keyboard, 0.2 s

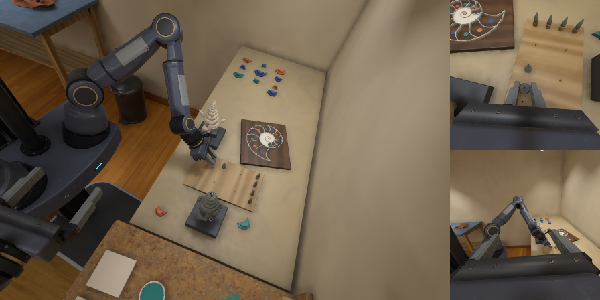R -238 434 215, 27 7 96, 96 2 -27, 110. L 64 827 569, 57 82 -6, -19 7 -98, 23. Base. Camera 875, 11 79 60, 99 -14 0

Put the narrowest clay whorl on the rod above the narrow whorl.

L> a1 r33 s21 q3 x5
